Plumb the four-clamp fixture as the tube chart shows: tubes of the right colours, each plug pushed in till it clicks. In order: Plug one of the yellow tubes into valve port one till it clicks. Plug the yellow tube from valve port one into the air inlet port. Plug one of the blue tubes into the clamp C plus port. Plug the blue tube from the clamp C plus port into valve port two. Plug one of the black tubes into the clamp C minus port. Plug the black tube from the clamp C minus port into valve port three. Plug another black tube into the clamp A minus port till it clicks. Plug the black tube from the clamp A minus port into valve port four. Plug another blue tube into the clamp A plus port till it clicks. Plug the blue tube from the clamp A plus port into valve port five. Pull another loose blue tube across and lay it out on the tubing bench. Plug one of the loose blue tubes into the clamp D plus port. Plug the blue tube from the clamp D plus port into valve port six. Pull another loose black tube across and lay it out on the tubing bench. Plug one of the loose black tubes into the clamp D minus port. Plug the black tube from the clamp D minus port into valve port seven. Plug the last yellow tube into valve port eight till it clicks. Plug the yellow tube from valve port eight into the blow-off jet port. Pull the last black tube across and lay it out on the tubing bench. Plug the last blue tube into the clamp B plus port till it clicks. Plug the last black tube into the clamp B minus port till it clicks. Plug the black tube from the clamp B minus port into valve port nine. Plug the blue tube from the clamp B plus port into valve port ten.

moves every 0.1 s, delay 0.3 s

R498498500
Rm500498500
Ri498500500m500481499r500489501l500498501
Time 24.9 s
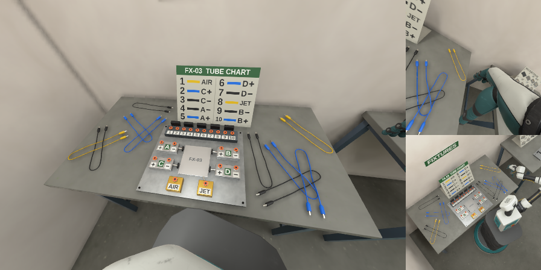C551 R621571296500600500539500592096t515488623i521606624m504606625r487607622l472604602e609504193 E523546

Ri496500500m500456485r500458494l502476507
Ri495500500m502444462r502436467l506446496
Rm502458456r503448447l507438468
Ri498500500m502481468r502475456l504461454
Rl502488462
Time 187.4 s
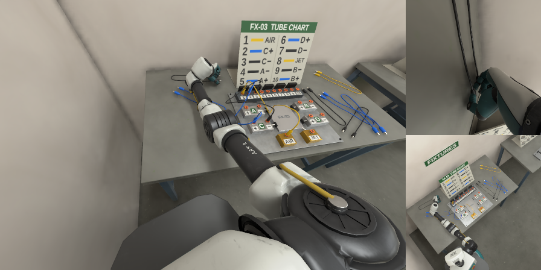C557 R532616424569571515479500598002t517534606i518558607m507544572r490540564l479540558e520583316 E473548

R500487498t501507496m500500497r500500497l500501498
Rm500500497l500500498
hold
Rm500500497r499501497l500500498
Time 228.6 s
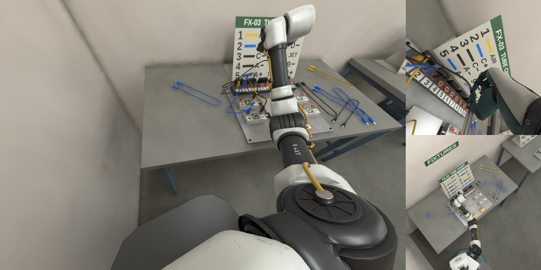C557 R587573403547588511479500598002t518534607i519557608m506545563r490544555l478542550e574579314 E473548

hold
hold
hold
R499498497499502505500
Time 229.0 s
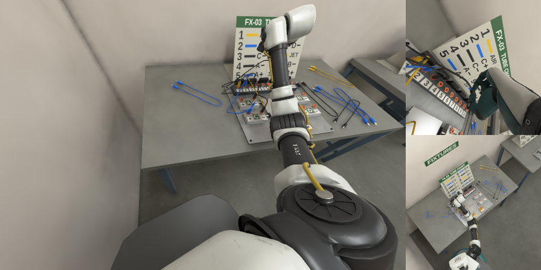C557 R587573403547587511479500598002t518534607i519557608m506545563r490544555l478542550e574579313 E473548

R500499496498504511500
R500499495497505518500
R500501494496506524500
R500501493496507528500t502509496i501492495
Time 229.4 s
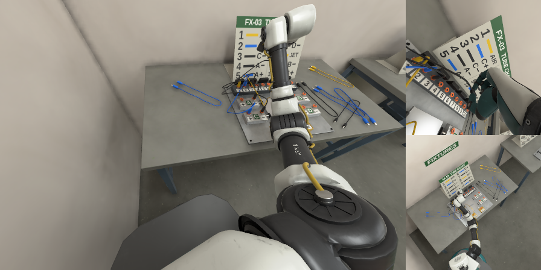C557 R587574402543590509480500598002t518534607i519557608m506545563r490544555l478542550e575578313 E473548

R500503493497508529500t502510495i502491494
R500504494498508529500t502512494i502489494
R499504495498507530500t501514493i502488493
R499505495499506530500t501515491i501486491
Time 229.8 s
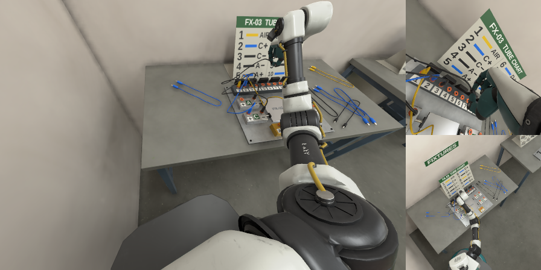C557 R586575400512599501490500599002t518534607i519557608m506545563r490544555l478542550e585572310 E473548

R500506495500506530500t502516491i502485490
R500507495501506529500
R500508496501506528500
R499509497501505525500t501517490
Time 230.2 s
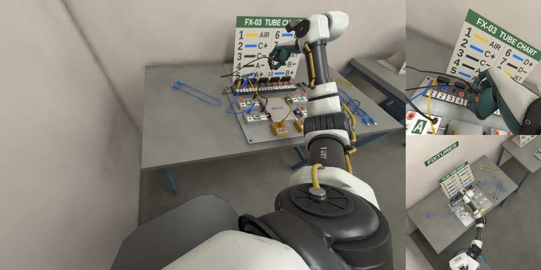C557 R584578399476597499498500600001t519534607i520557608m506545563r490544555l478542550e596568303 E473548

R499511497502504522500
R499521497502503515500
R500529497501502508500
R499530498501500504500t501515491i503487492
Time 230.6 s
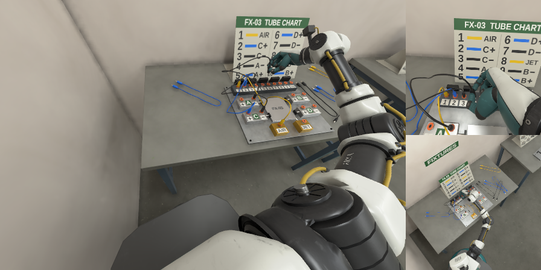C557 R582581398441581503506501600002t519534607i518557608m506545563r490544555l478542550e608556292 E473548

R499524498t500510494i502491495m500501499
R499515498500500500500t500508495i502493496
R499506497
R499501497t500508496i501493496
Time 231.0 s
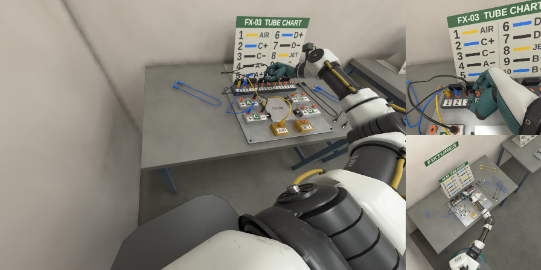C557 R582593398429570506508500600002t519534607i518557608m506545563r490544555l478542550e609557290 E473548

Rm500500501
hold
hold
hold
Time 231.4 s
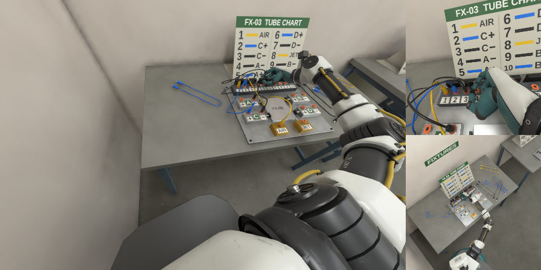C557 R582596398429571506509500600002t519534607i519557608m506546562r490544555l478542550e609559290 E473548

hold
R500498497
hold
R500497497
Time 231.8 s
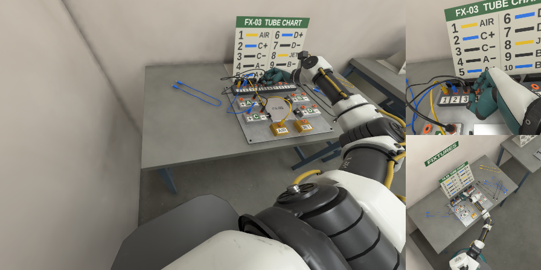C557 R582596398429571506509500600002t519534607i518557608m506546563r490544555l478542550e609559290 E473548

hold
hold
hold
hold
